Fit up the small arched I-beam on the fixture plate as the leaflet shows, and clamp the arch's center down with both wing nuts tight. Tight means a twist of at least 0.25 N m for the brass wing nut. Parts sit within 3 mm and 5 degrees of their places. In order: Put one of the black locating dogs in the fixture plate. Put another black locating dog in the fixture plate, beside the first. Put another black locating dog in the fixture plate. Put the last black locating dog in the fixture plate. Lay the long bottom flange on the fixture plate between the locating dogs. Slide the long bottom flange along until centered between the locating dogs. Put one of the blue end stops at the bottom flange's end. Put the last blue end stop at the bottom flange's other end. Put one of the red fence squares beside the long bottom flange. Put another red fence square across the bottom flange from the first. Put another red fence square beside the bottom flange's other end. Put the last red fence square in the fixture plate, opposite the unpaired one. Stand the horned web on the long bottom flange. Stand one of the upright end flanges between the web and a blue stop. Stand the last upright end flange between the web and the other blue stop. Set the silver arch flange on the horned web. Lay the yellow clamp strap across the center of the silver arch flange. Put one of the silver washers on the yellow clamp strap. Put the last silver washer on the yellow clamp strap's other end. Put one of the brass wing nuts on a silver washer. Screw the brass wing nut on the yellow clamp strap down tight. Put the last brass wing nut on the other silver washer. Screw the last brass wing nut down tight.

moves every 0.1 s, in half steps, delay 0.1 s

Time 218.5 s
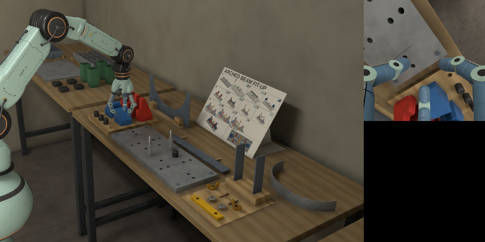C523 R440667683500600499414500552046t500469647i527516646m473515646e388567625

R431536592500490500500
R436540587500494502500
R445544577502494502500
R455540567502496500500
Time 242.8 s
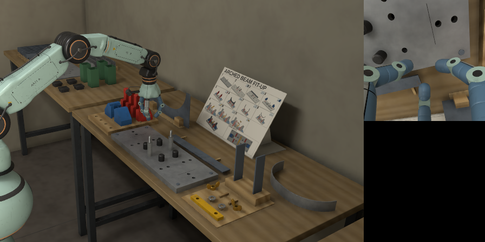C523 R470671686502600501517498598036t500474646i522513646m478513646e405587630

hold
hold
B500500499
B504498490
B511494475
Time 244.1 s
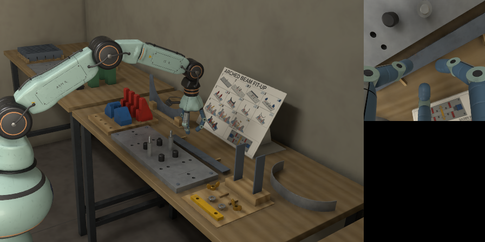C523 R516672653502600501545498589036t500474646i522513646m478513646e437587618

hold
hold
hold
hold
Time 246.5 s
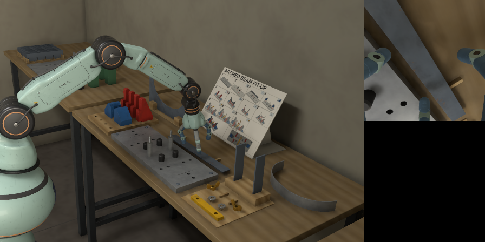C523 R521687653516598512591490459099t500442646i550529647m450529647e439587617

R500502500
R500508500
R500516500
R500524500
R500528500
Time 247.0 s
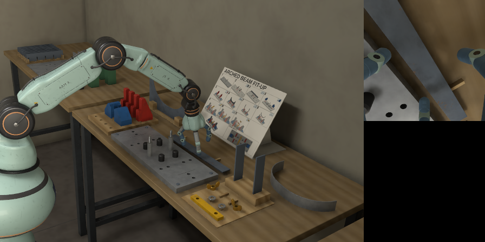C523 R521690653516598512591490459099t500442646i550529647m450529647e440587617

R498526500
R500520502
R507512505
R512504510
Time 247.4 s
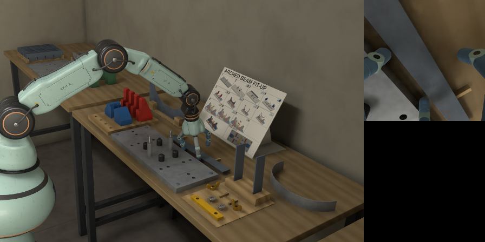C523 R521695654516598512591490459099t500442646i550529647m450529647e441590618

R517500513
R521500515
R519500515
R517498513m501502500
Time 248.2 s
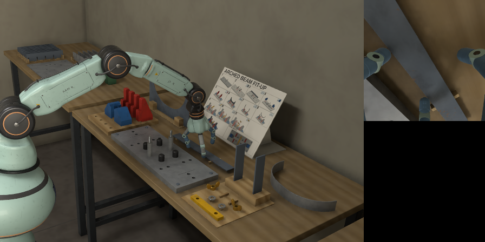C523 R526693657516598512591490459100t500442646i550529647m450530647e443595619

R500468500m500499500
R502476500
R500488500
hold
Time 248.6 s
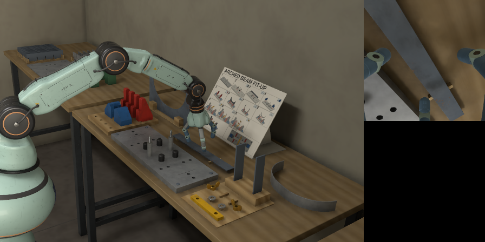C523 R526686657516598512591490459100t500442646i550529647m450529647e442592618

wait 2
Rt500499500i502501500m499500500
Rt500493502i507504501m494503501
Rt500486502i514508501m486508501
Rt500483501i517510500m482510500
Rt500485499i514508499m485508499
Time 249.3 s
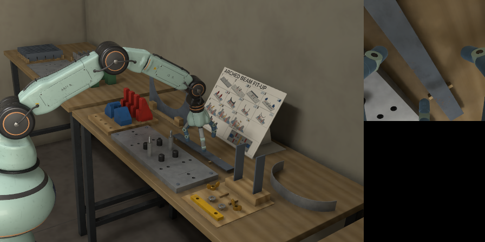C523 R526686657516598512591490459115t500434648i557533648m444533648e442592618

Rt500490499
Rt500495499
hold
hold
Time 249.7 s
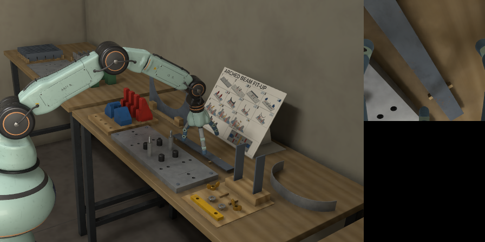C523 R526686657516598512591490459142t500419647i571541647m429541647e442592618

R497498509499506506500t500512500i490494500m511494500
R495496517500514512500t500512500
R491502520502528522500t500510499i491495499m510495499
R491506518504544532500t500506499i491495499m509495499
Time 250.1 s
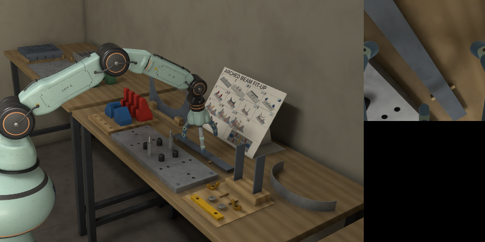C523 R525686659512599511589494455128t500428647i563536647m438536647e443594619

R494510509507550537500t500506500i490495500m510494500
R497512505509548537500t500505500i490494500m511494500
R500516500507536527500t500506500i490494500m511494500
R500518498505522515500t500507500i490494500m511494500
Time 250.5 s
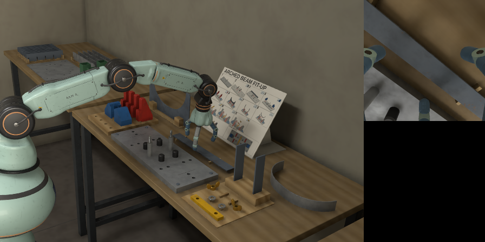C523 R523687662491599514567516428106t500436647i552530647m449530647e449610620

R500512500503510508500t500508500i490494500m511494499
Rt500509500i490494497m510494495
R500502500502500500500t500509500i490494493m510494491
Rt500509500i493496493m505497494
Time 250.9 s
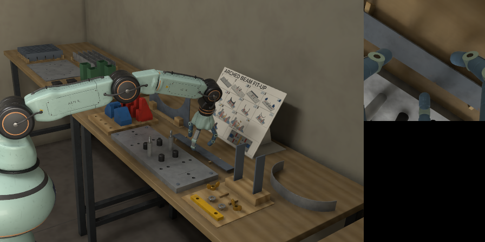C523 R523690661486597518558523422080t500445647i540523646m462522645e451618619

Rt500509498i495498494m503498495
Rt500512492i498499496m501499498
Rt500508495i499499499m502499499
Rt500505502i493496497m507496498
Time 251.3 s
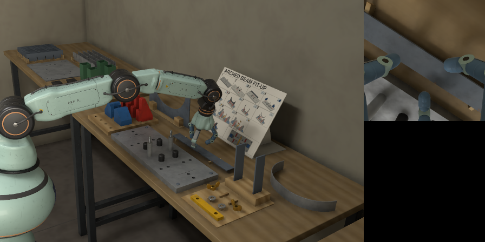C523 R523690661486597519558523422061t500458644i531518638m469518637e451616619

Rt500497503i500500499m500501500
R500504500t500503495i501501500m498501500
R500512500t500506495i497498499m503498499
R500520500t500502496i502501501m498501501
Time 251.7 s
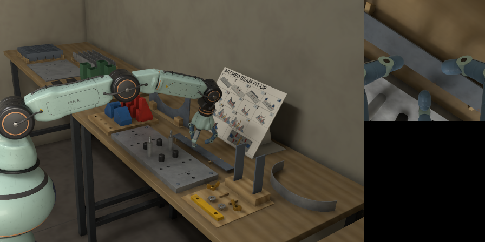C523 R523690661486597519558523422056t500461643i530517637m471517637e451617619

R500524500t500500498
R500524500i503502501m497502501
R500520500500502498500
R502512500
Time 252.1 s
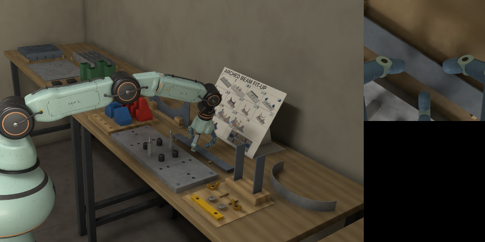C523 R523695661486597518558523422055t500464638i531518637m469518638e452619619

R500504500
R500502500
hold
Ri499499499m501499499
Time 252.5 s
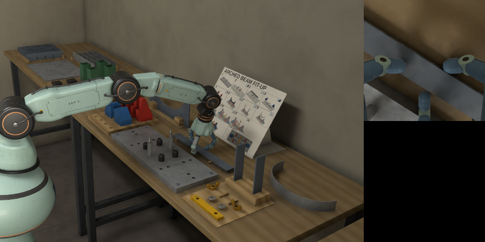C523 R523697661487597518557523421056t500464638i531518637m469518638e452618619

R500502500t500506495i496498495m504497495
R500504500
R500506500t500504496i496498497m504498497
R500506500t500500499i496498499m503498499
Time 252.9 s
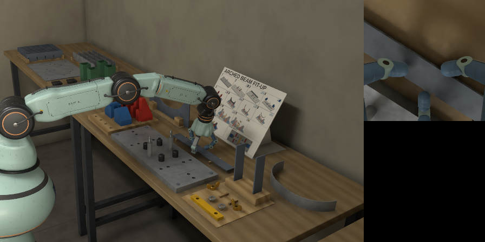C523 R523697661487597518557523421046t500469633i527516633m473515633e452619619

Ri496497500m505497500
Rt500501500i501500500m501500500
Rt500503500i501501500
R500502502t500503500
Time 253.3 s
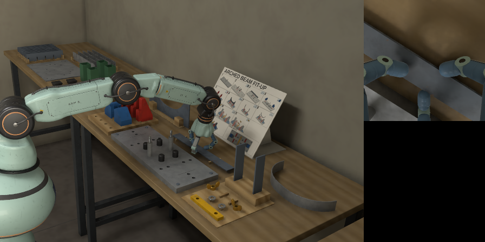C523 R523698661487597518557523421044t500470633i527515633m474514633e452619619

R500502502t500505500
Rt500506500
hold
Rt500503500
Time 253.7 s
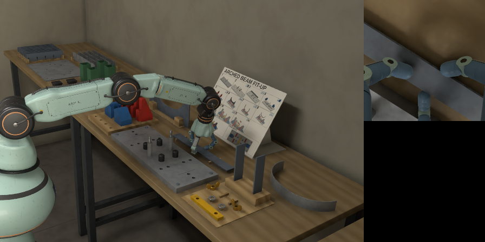C523 R523698662487597518557523421041t500476633i527516633m474515633e452619619

Rt500502500
Rt500502500
Rt500502500
hold
R500500500t500501500
R500494500t500501500
R500488500498500498500t500502500
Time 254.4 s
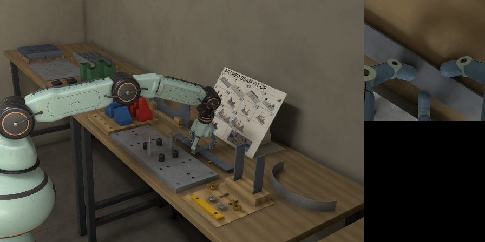C523 R523698662487597518557523421039t500480633i527516633m474515633e452619619

R502482498493500495500
R505480495488500492500
R507480493484500489500t500501500
R505482493483500487500t500501500
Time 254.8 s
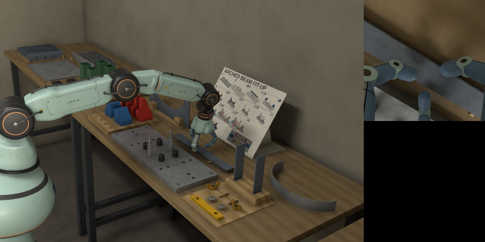C523 R523695661490599514558517420037t500481633i527516633m474515633e451616620

R505484493484500489500
R503488495486500492500t500499499i495497498m505497498
R502494498493500495500t500498500i499499500m501499500
Rt500501500i496497500m504497500
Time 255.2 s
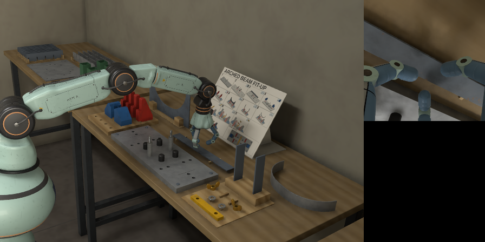C523 R525691659498600502559503419035t500482632i526515633m475515633e448612623

Rt500501501i496498501m504498501
Rm504497500
Rt500502500i495498500m505497500
Ri495497500m505497500
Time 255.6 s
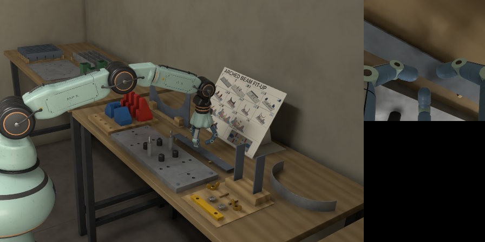C523 R525691659499600501559502419028t500482633i522513633m480512633e448611623

Rt500503500i495497500m505498500
Rt500503500i495497500m505497500
Rt500503500i495497500m505497500
Rt500504500i495497500m505497500
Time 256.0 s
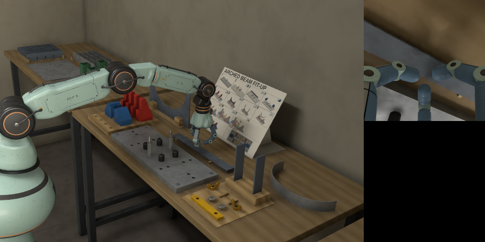C523 R525691659499600501559502419018t500485633i516510633m485509633e448611623

Rt500504500i495497500m505497500
Rt500504500i495497500m505497500
Rt500505500i495497500m505497500
Rt500505500i495497500m505497500
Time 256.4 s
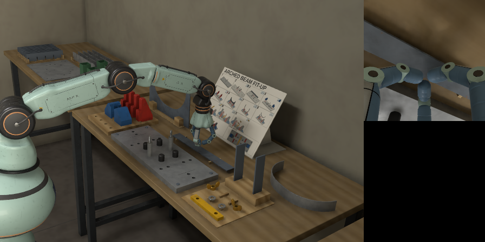C523 R525691659499600501559502419006t500490633i511506633m491505633e448611623

R498496502502500502500t500487499i510506499m488507499
R495486507507500505500t500477500i522512501m477513501
R494482509514500510500t500475503i522513504m477513504
R494482509521500516500
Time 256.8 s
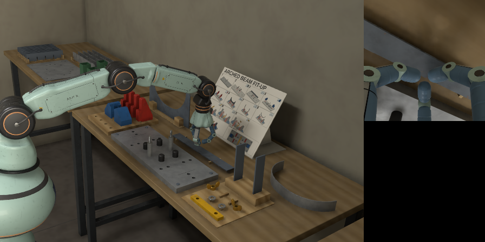C523 R524690660498600504559504419022t500481633i516510633m484509633e448610622

R495494507521500516500
R498512502514498512500
R500518500509498506500t500499500i501500500
hold
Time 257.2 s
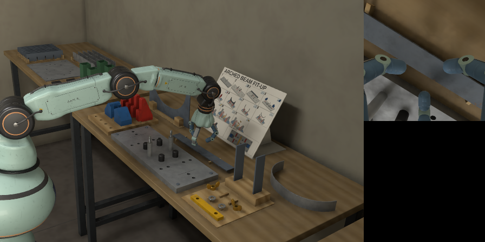C523 R523688661488598517558521421054t500465636i531518637m469518638e451615619

hold
Rt500499501
hold
R500504500
R500512500
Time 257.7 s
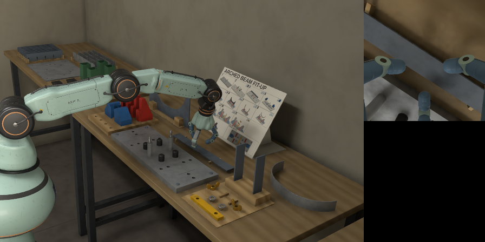C523 R523690662486597519558523422055t500464637i531518637m469518638e451616619

R500520500
R500524500500502498500
R500526498
R500522500
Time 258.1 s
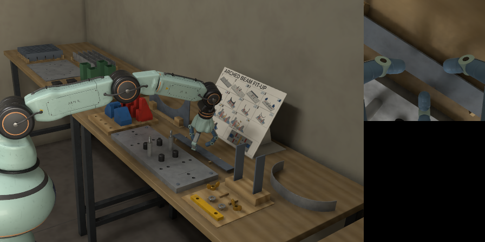C523 R523694662487597519558523422055t500464637i531518637m469518638e451617619

R500516500
hold
hold
hold
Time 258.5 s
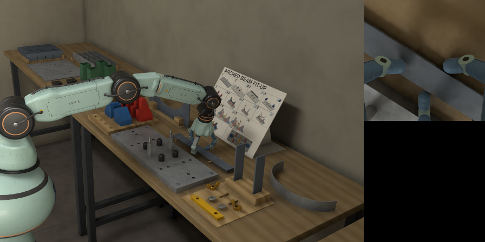C523 R523697661487597519557523421055t500464637i531518637m469518638e452618619

R500504500503500506500
R500508500508500511500
R500508500510500510500
R500504500510500508500
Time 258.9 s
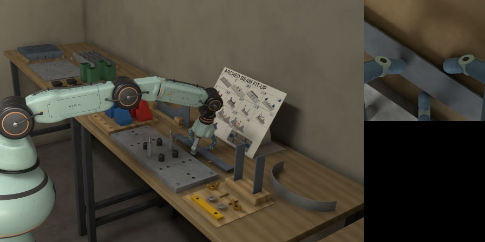C523 R523698662483596522556528422055t500464637i531518637m469518638e453623618

hold
hold
R500500502
hold
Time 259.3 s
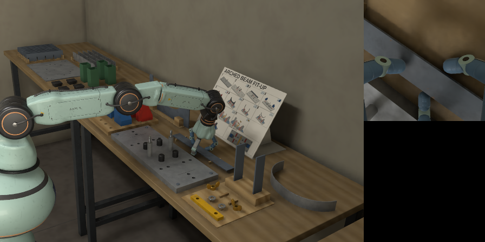C523 R522698662480595525556532423055t500464637i531518637m469518638e454628617

hold
Rt500503498i496498495m504498495
Rt500505495
Ri496498497
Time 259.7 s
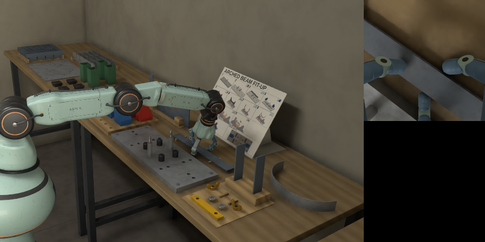C523 R523698662480595525556532423051t500466636i529517635m471517635e454628617

Ri496498499m503498499
Ri496498500m504498500
Rt500501501i501500500m499500500
Rt500499502i499499499m502499499
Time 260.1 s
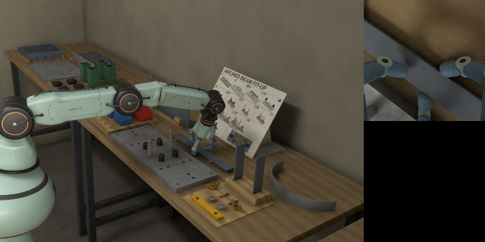C523 R523698662480595525556532423045t500469632i526515633m473515634e454628617

Rt500503500i491495495m509495495
Rt500511495i481490489m519490489
Rt500519490i474485481m526486481
Rt500517491i473487480m527487480
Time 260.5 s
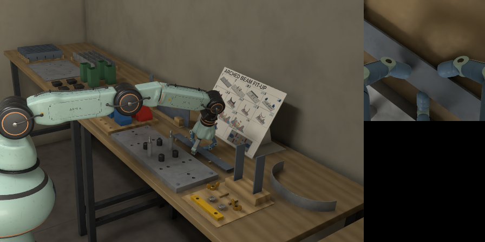C523 R523699662480595525555532423036t500476631i525511632m475511632e454628617

Rt500509496i474490481
Rt500501502i474494483m526494483
hold
hold
Rt500500499
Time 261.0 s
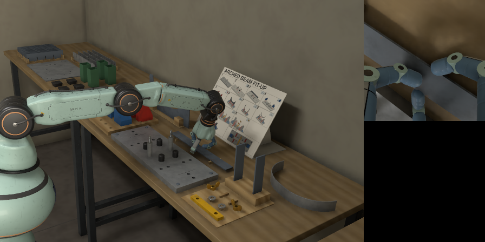C523 R523699662480595525556532423026t500487627i525504630m476504630e454629617

hold
Rt500500499
hold
Rt500500501
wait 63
R500490500
R500484500
R498480498495498497500
R498478498490498492500
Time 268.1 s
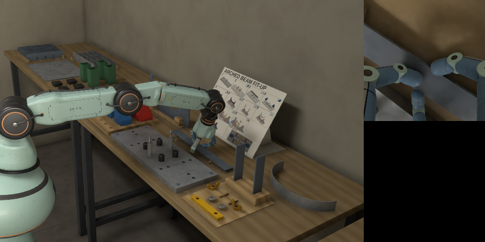C523 R523697662480595525556532423025t500487627i525504630m476504630e454628617

R498474500486500488500
R498474498483500487500
R500474498486498488500t500498501i476497485m524496485
R500476500488498490500t500495503i479499488m521498488
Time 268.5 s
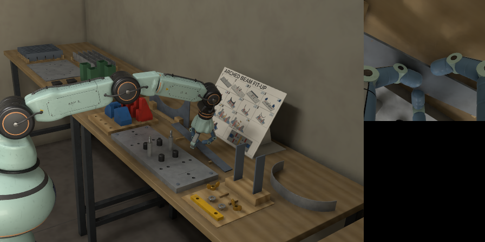C523 R522693661487598516558521421025t500488625i524503630m476504630e451617619

R500484500491500494500t500492505i482500491m518500491
Rt500490505i485502493m515502493
Rt500490505i489504495m511503495
Rt500490505i492505497m508504497
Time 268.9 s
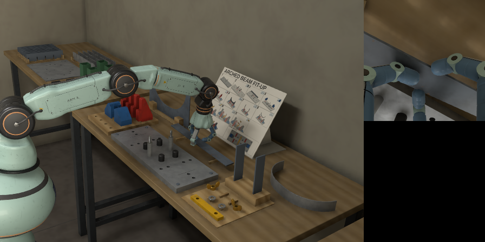C523 R523691661492599510559513420029t500483628i524505631m476505632e449613621

R498494498t500491505i496505499m504505499
R497482494m504503498
R494466487498500498500
R483446475
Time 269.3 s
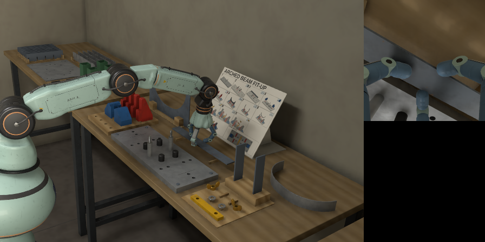C523 R522689661491599510559513420040t500473633i525512633m475512633e449612621

R472426460498502498500
R459414444496502499500t500499500
R447418432496502499500
R437434420496502501500
